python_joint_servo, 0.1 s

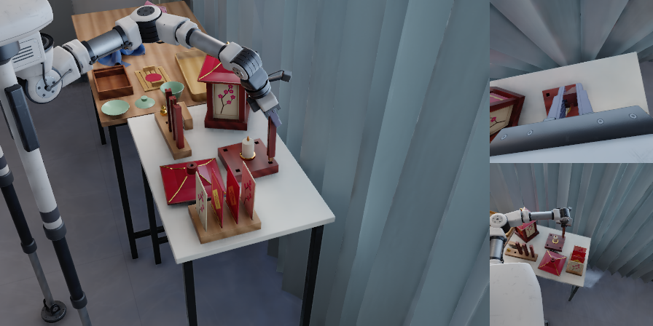R joints 0 99 92 89 104 78 -68, 728 -428 193, 39 -16 -91, -39 -92 0, 19. Torso joints 627. Camera -260 -1274 1090, 55 54 -63, 71 -71 1
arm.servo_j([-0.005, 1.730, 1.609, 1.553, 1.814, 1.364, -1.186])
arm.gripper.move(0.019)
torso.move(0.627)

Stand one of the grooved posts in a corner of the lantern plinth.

arm.servo_j([-0.005, 1.711, 1.628, 1.558, 1.835, 1.346, -1.197])
arm.gripper.move(0.000)
